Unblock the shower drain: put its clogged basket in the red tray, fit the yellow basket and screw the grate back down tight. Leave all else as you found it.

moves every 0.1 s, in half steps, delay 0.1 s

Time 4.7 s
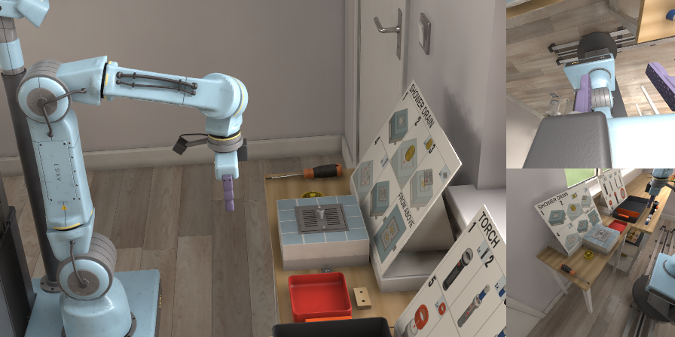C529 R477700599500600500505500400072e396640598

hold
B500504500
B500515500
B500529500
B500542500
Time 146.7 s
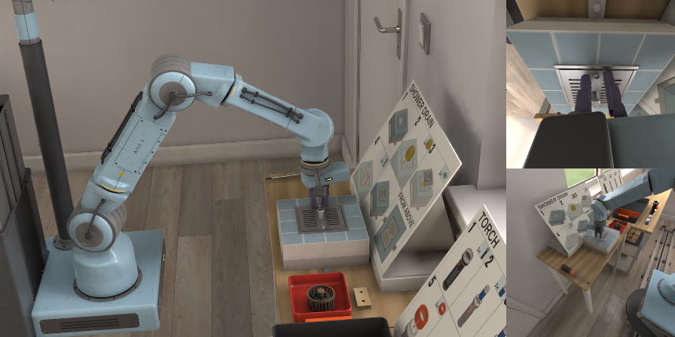C529 R523743646500600500593500537017e451656637

R504500494500400500500
R504500496500410500500
R504502498500438500500
R502500498500472500500
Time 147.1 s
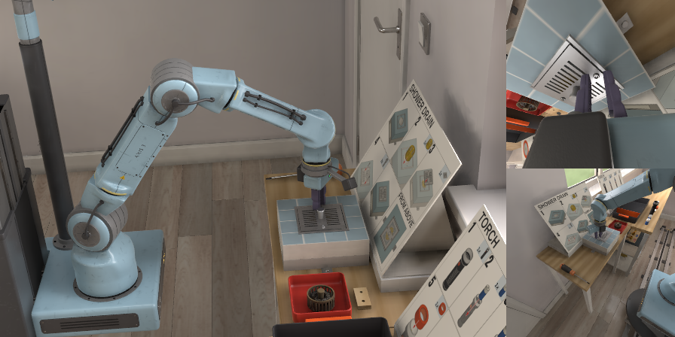C529 R524743645500600500542500591017e452657632

hold
hold
hold
R502500504500502500482
R502500508500506500500
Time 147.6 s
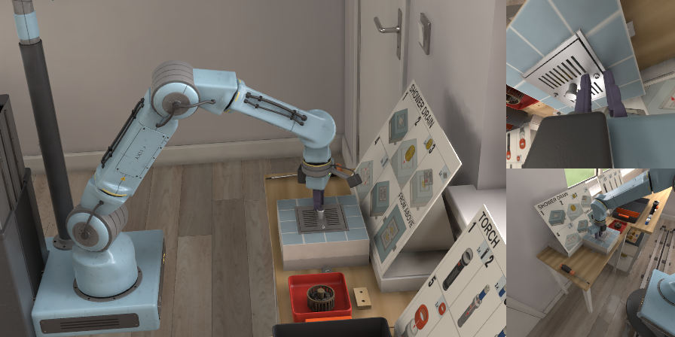C529 R525743645500600500530500595017e452657631

R500502506500532500500
R498502502500564500500
R498502502500590500500
R498502502500602500500
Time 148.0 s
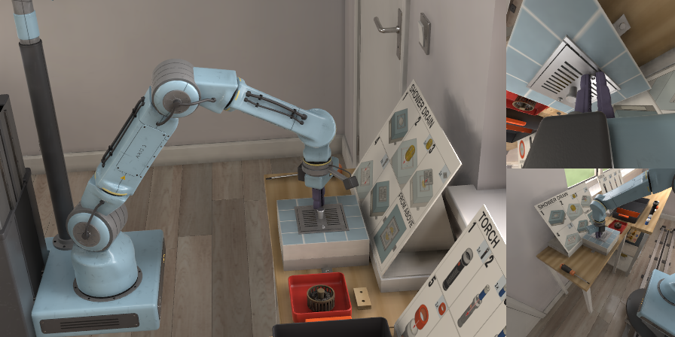C529 R525743646500600500553500585007e452657633

R498502502500604500500
R498502502500606500500
R500502504500606500500
R500502504500608500500
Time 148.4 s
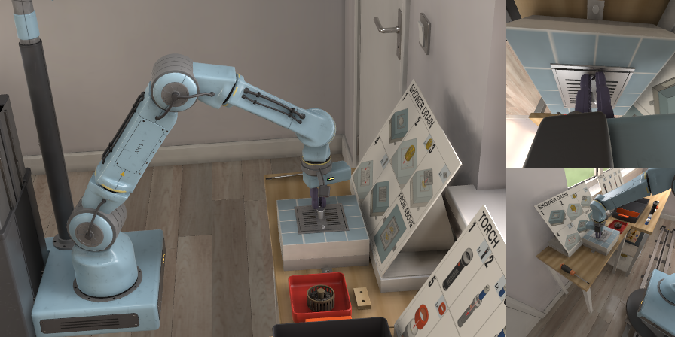C529 R524743647500600500598500522007e451656639

R502502504500608500500
R502502504500606500500
R502502502500606500500
R504502502500606500500
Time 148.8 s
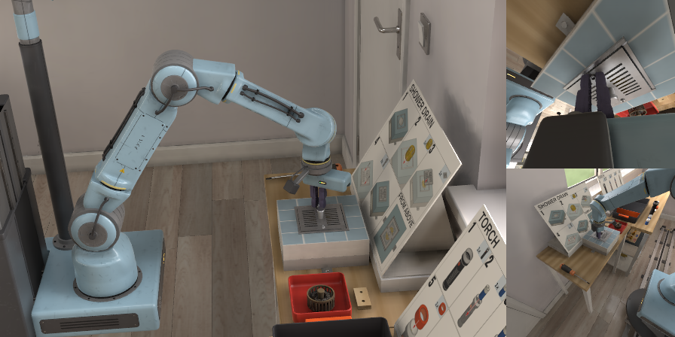C529 R524743647500600500582500443007e451656644

R504502502500610502500
R504502502500608502500e504506534
R504502500500612500500
R504502500500610500500
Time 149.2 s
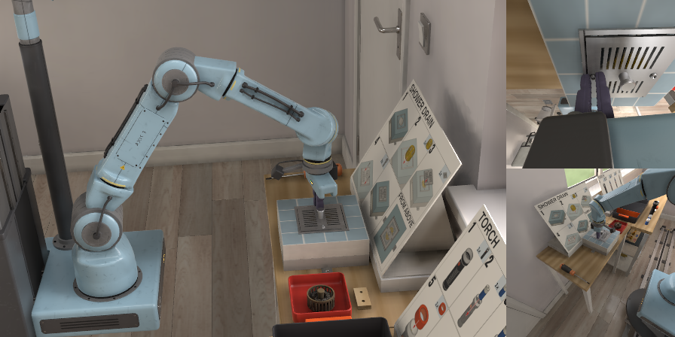C529 R525743648500600500514500401007e451656651

R504502498500612500500
R504502498500612502500
R504502498500614502500
R502502496500610500500
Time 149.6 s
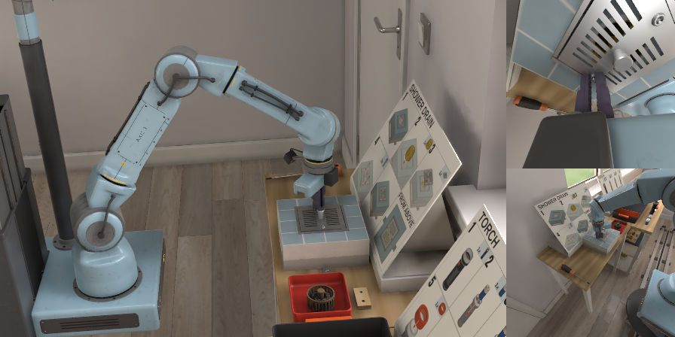C529 R526743648500600500434500425007e452658657

R502502496500612500500
R502502496500612500500
R500502496500612500500e506514540
R500502496500612500500
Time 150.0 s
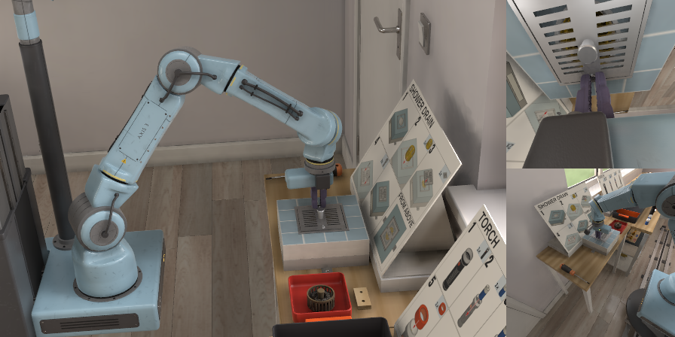C529 R526743647500600500400500500007e453660664

R498502498500610500500
R498502498500612500500
R498502498500612500500
R496502498500612500500
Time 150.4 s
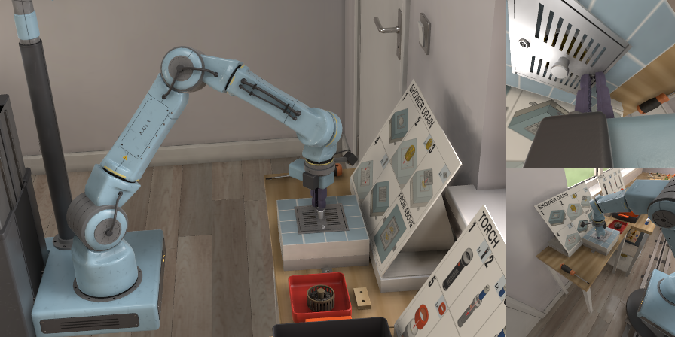C529 R526743646500600500434500576007e454663673

R496502500500612500500
R496504500500612500500e511538555
R496504502500602500500
R498504502500592500500
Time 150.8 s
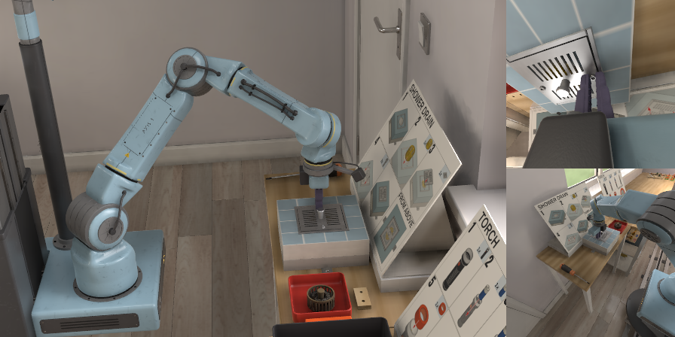C529 R525743646500600500514500599007e456670684

R498504502500564500500
R500502502500530500500
hold
R500502502
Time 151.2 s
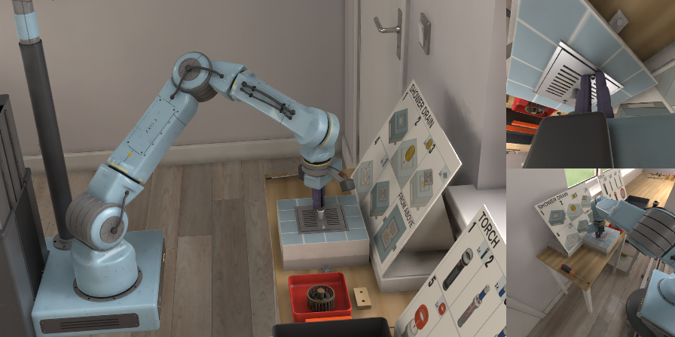C529 R525743646500600500559500581007e458676690

hold
R498502500500498500511
R496502498
R496502496502482500500
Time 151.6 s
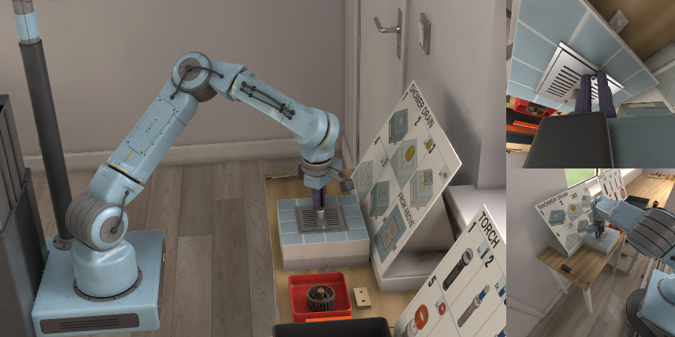C529 R525743646500600499559500581014e458676690

R500502494502450500500
R504500494500422500500
R506498498500402500500
R508498500500392500500
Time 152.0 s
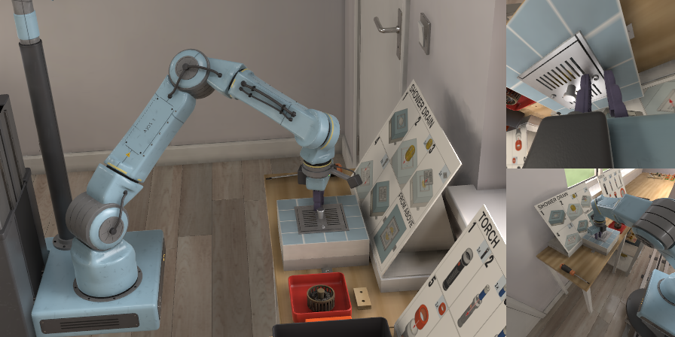C529 R525743645500600500519500598018e457671686

R508498500500390500500
R508500502500392500500
R506498502500390498500
R506498504500390498500
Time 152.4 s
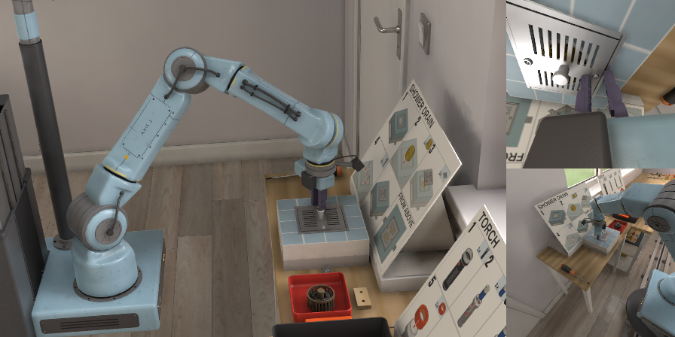C529 R527743645500600500440500580018e455665675

R504500506500390500500
R504502506500392500500
R502500508500390500500
R500498508500390500500
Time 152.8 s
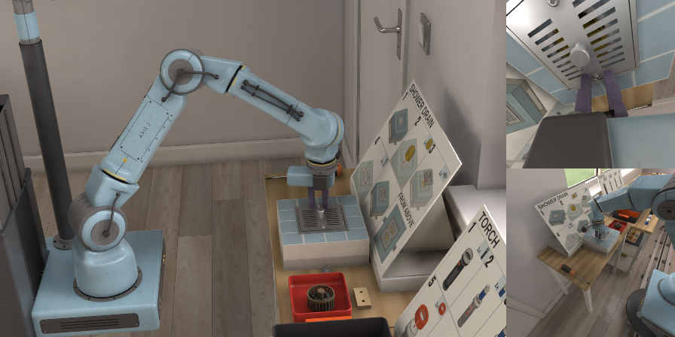C529 R527743646500600500400500508018e454661666

R498498508500390500500
R496500506500390500500
R496500506500392500500
R494500504500392500500
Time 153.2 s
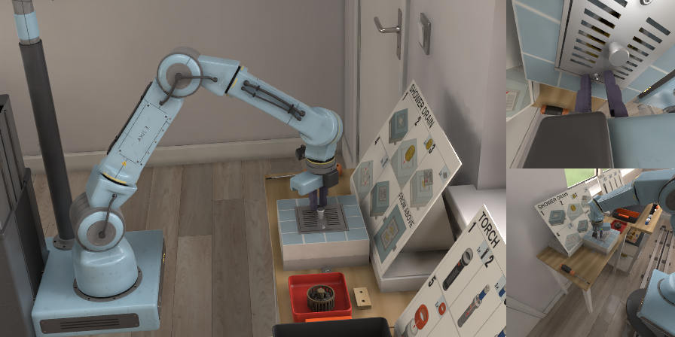C529 R527743648500600500428500430018e453658658

R492500502498390500500
R492500502500388498500
R492500500500388500500
R492500498500390500500
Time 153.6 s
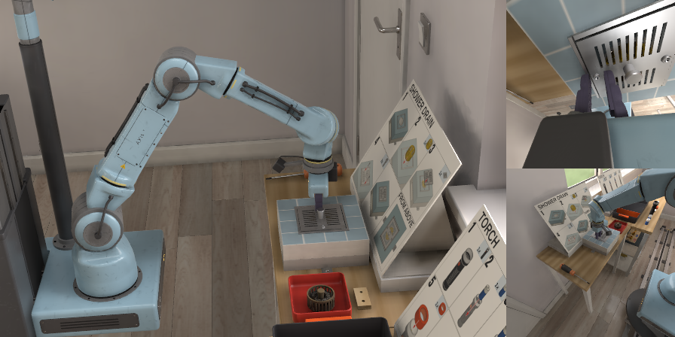C529 R525743649500600500504500400018e452657652

R494500498500390500500
R494500496500392500500
R494500496500394500500
R494500494500394498500
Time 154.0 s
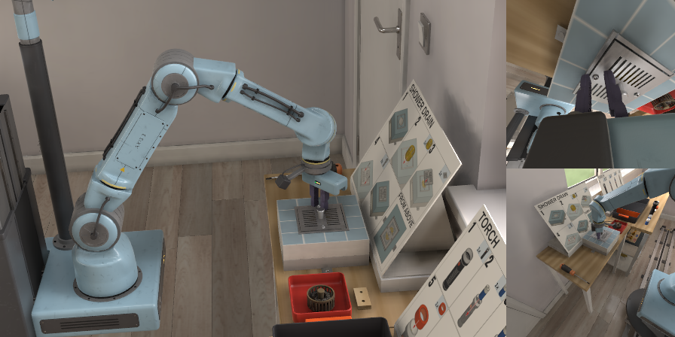C529 R524743648499600500577500436018e451656646

R498500492500396498500
R500500492500394500500
R500500492500394500500e501502480
R500500492500396500500
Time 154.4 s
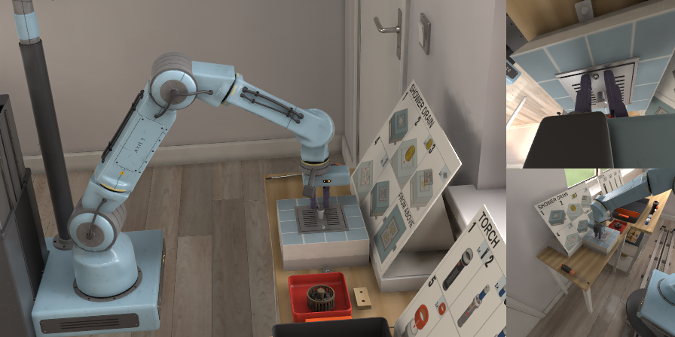C529 R523743647500600500599500511018e451656639

R502500494500396500500
R506500494500400500500
R506500496500408500500
R504500496500426500500
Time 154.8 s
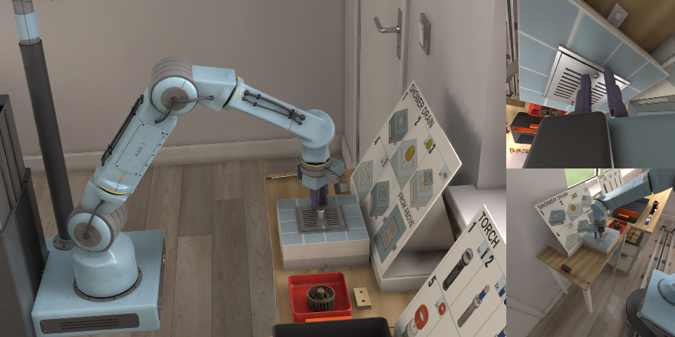C529 R524743645500600500563500578018e451656635

R502500498500458500500
R500500500
hold
hold
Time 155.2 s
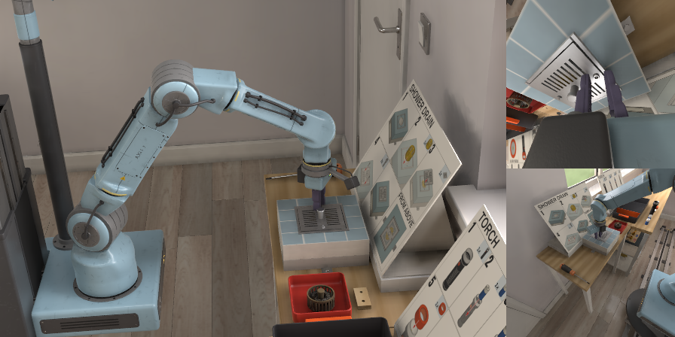C529 R525743645500600500540500591018e452657632

hold
R502500504500500500482
R504500506
hold
R500500502500506500500
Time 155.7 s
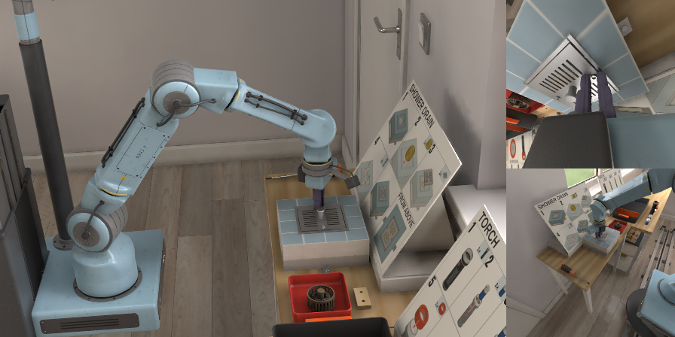C529 R525743646500600500540500591008e452657632

R498500500500534500500
R498500500500566500500
R498500502500588500500
R498502502500604500500
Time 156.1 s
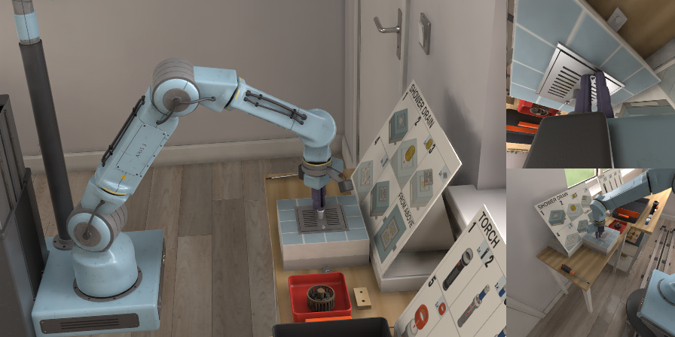C529 R525743646500600500569500573007e452657634

R498502504500608500500
R500502504500610500500
R500500504500606500500
R502500504500606500500
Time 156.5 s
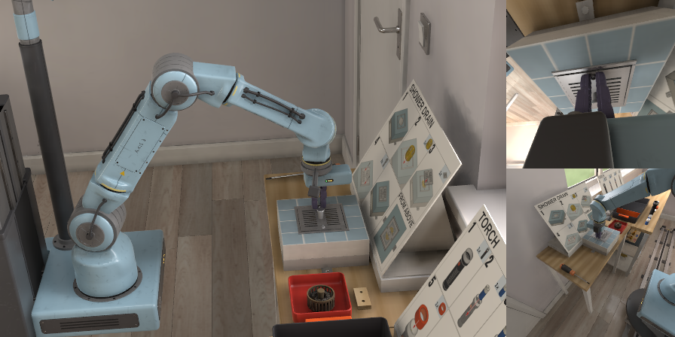C529 R524743647500600500600500499007e451656639

R502500504500608500500
R504500502500606500500
R504502502500608500500
R504502502500608500500
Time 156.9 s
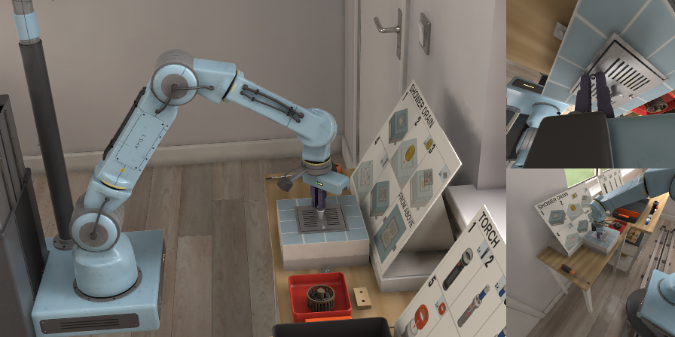C529 R524743647500600500568500427007e451656645

R504502502500610500500
R504502500500608500500
R506502500500610502500e504508536
R504502498500610502500
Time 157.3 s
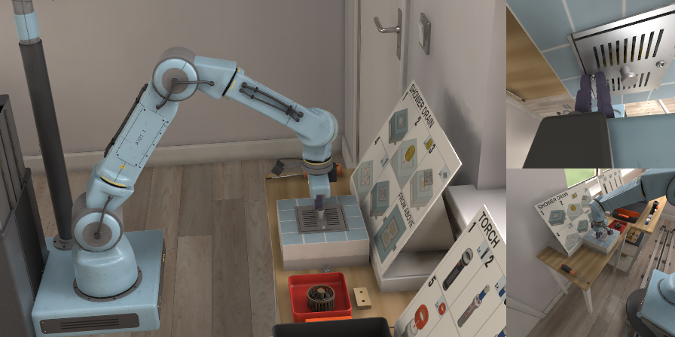C529 R525743648500600500491500400007e451656651

R504502498500612500500
R504502496500614500500
R504502496500612502500
R502502496500612500500
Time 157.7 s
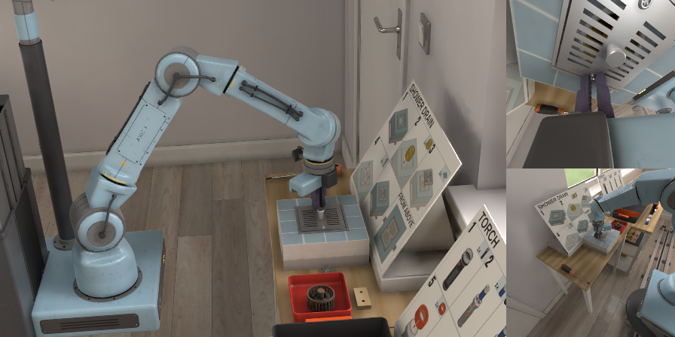C529 R526743647500600500419500442007e452658658

R502502496500614500500
R500502496500614500500
R500502496500616500500
R498502496500612500500
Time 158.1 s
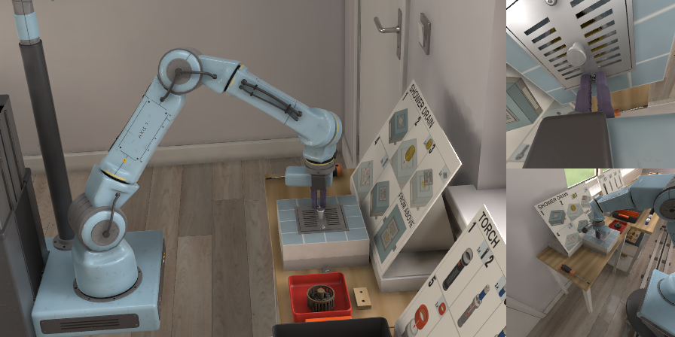C529 R526743647500600500403500524007e453660666

R498502498500612500500e508520546
R496502498502612500500
R496502500500614500500
R496502500500612502500
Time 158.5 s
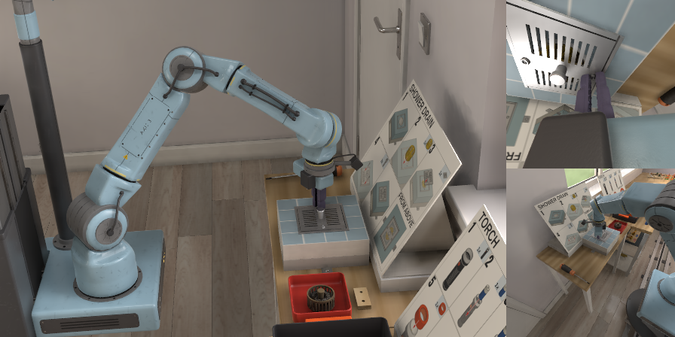C529 R526743646500600500456500590007e454664675

R496502502500606500500
R496502502500594500500
R498502502500570500500
R500502502500534500500
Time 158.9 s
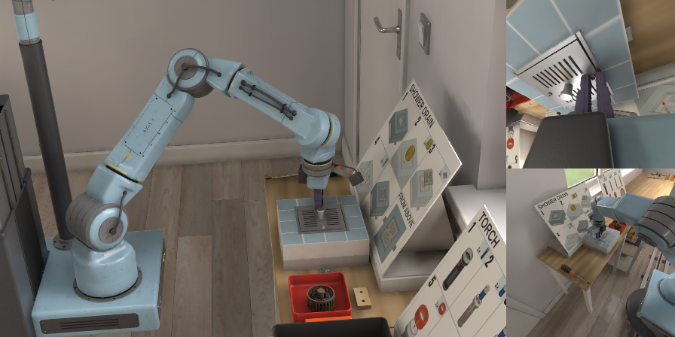C529 R525743646500600500529500596007e456671685

hold
hold
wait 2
R500502502502498500510
hold
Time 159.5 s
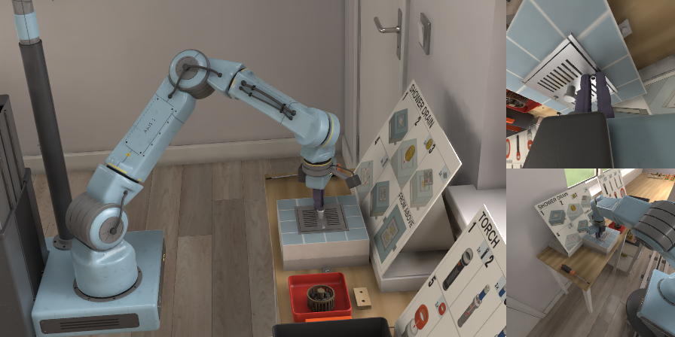C529 R525743646500600499537501593007e457672687

hold
hold
R500500502
R498496500
R500486498500484500500
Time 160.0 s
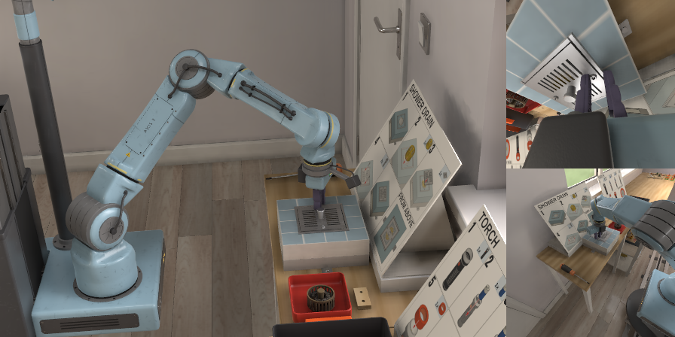C529 R525743646500600500537500593017e457672687

R502474500500454500500
R505468512500424500504
R510470535500402500500
R513476557500392500508
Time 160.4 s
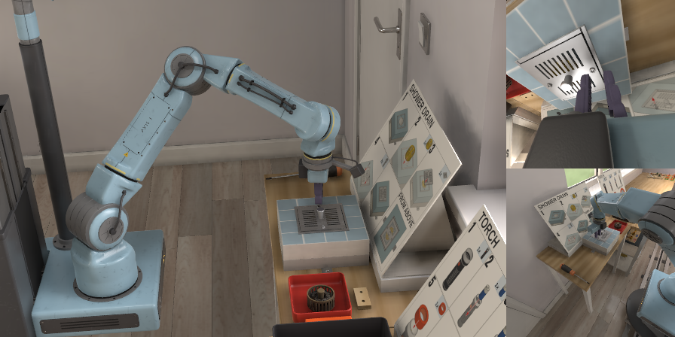C529 R525738646500600500506500600018e454667682

R514484571500390500500
R514490583500388500505
R513496591500390500500
R513498595500390500505
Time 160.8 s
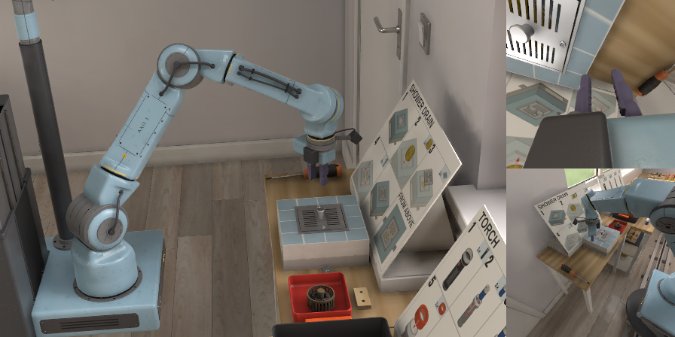C529 R529734661500600500429500571031e451663677

R511500595500390500500
R509502593500390500505
R507504592500388500500
R507506592500388500503
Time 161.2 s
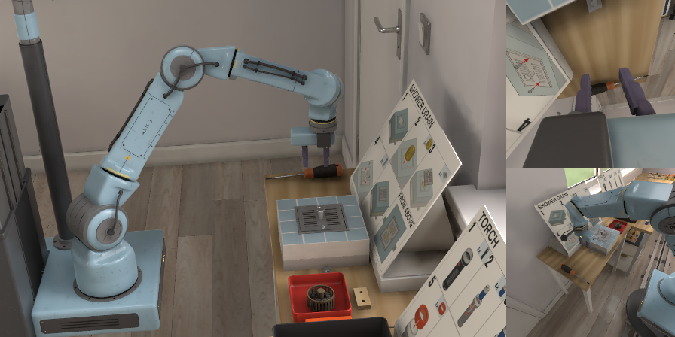C529 R531734682500600500400500495041e452664678

R506510586500388500500
R502514580500390500500
R500518576502390500500
R500520570502396500500
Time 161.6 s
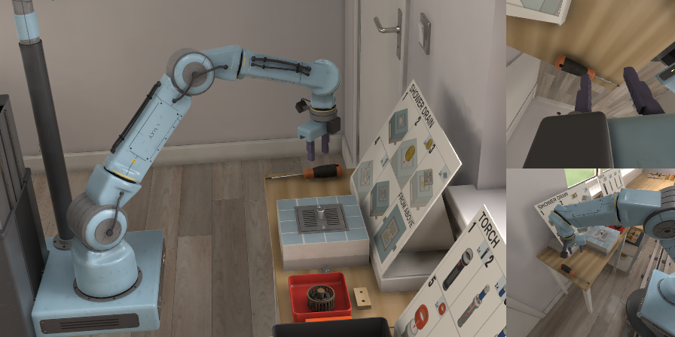C529 R532736701500600499439499421044e456668680

R503524564500408498500
R501526556500434498503
R502524546500468500500
R502518532
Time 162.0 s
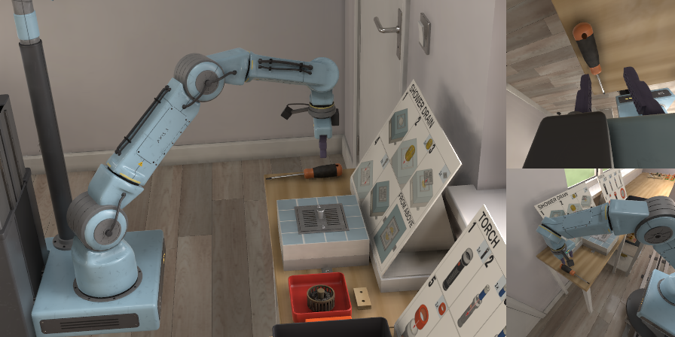C529 R533741716500600500502500400044e460673682

R501508518
hold
hold
hold
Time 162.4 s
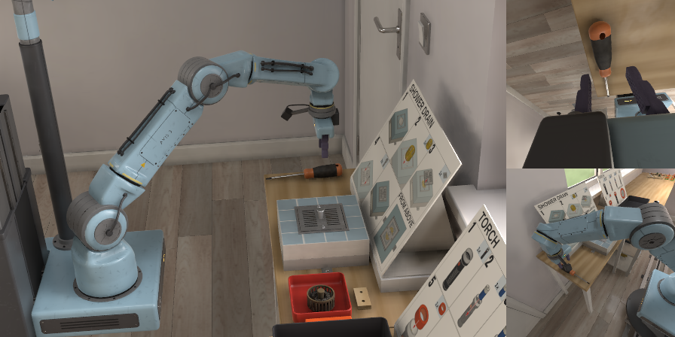C529 R533744720500600500505500400047e462676685

hold
R502524498
R504548496
R504564496
R502564498
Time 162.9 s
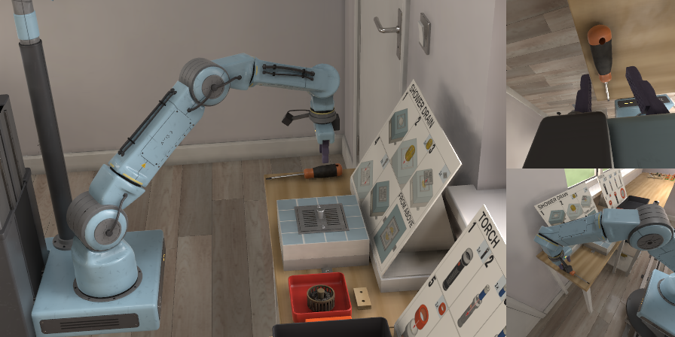C529 R534749720500600500505500400047e463677685

R502554496e505514510
R500538494500500500460
R500518496500500500460
R500506496500500500460
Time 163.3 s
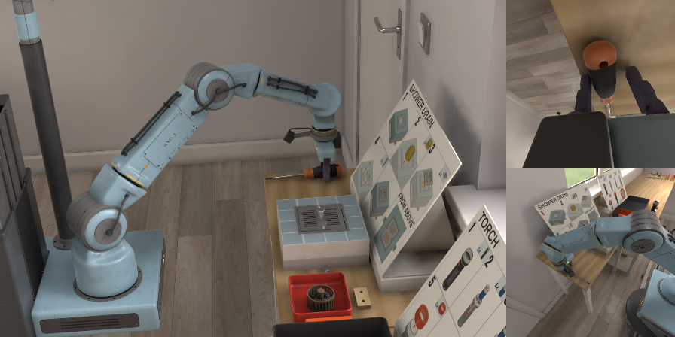C529 R534760719500600500505500400046e465680687

R500502498500500500463
hold
hold
R498498500
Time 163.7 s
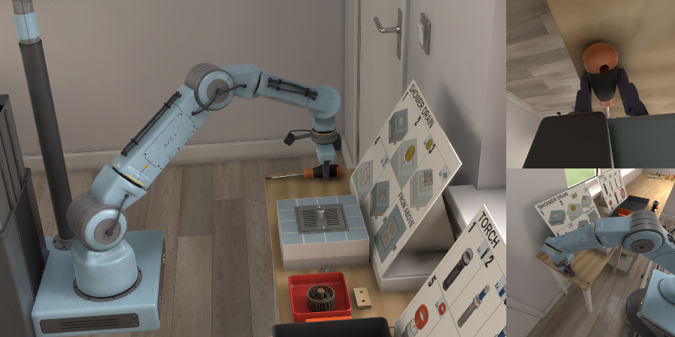C529 R534761718500600500505500400032e465680687

R488480499
R476458497500502498500
R468432492498502496500
R469418484496504492500
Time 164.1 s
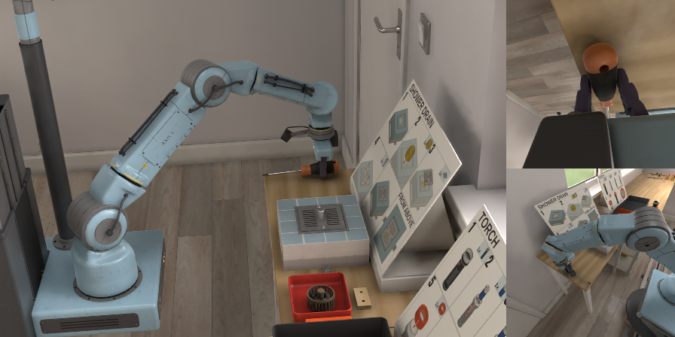C529 R531757718501600500504500400032e462676686

R484412467491510482500
R501412450487516471500
R509412442484520463500
R511416440482520459500
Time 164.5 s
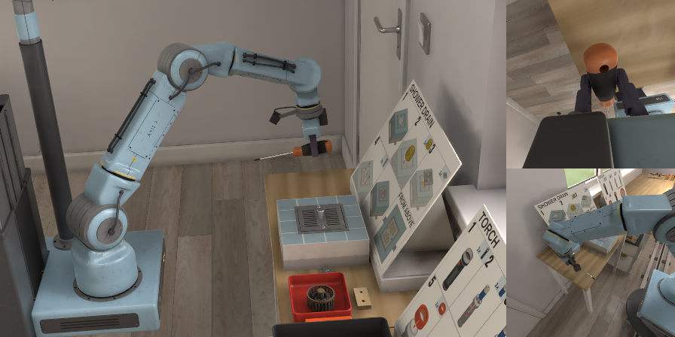C529 R528738711514599494497494400032e449664682

R509414438480522457500
R505418438482522459500
R503420438482522457500
R501424438480522457500
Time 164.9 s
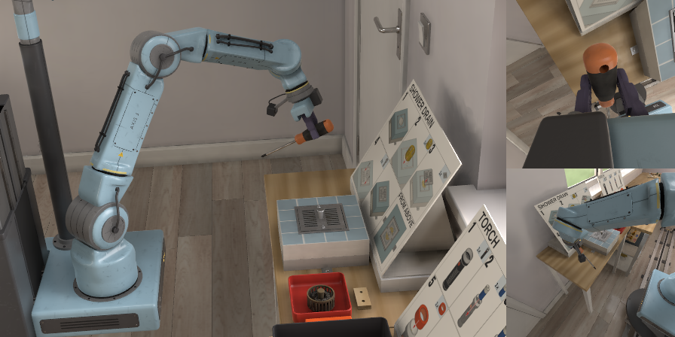C529 R529720698541588477478485404032e435655680

R499430434480522457500
R502438430480522457500
R504448422480522457500
R504458420482522459500
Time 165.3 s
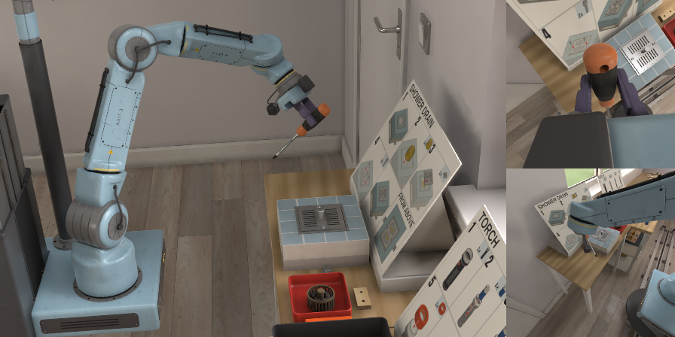C529 R529704683561566457457482411032e423650679

R506466418482522459500
R506472420482520459500
R504476422482520459500e492520546
R500480424482520459500e501530558
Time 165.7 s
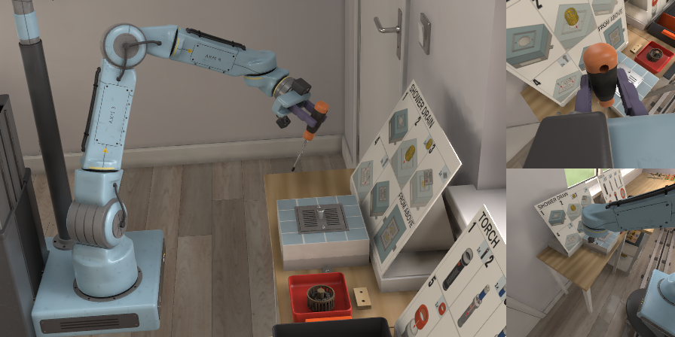C529 R530697665569539440439487422032e419650682

R499490432482520459500e513536563
R499500436484518463500e525542563
R500518460489512477500
R501530484495506490500
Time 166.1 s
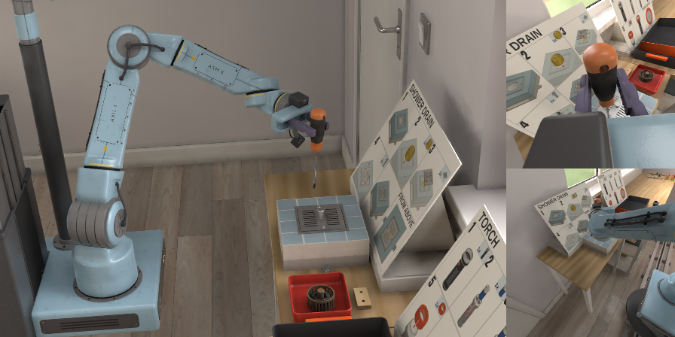C529 R530694649567510427426498432032e421658695

R500522496
R500508500
hold
hold
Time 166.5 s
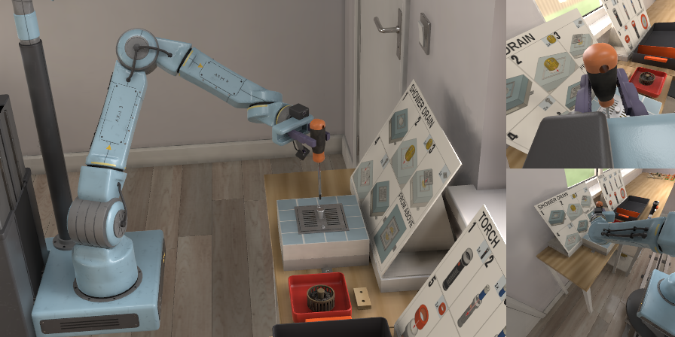C529 R530698647565505425424500434032e424662699

hold
R500512502500500502500
R500524502
R500524502500500502500
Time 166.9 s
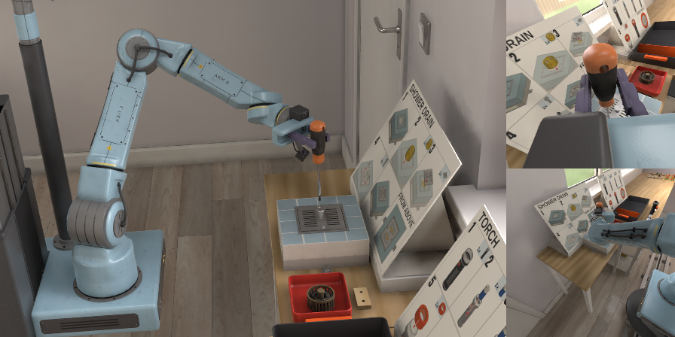C529 R530700647565506425425499434032e424662699

R498518500
R498516500
R500514500500502500500
R500512498502510502500
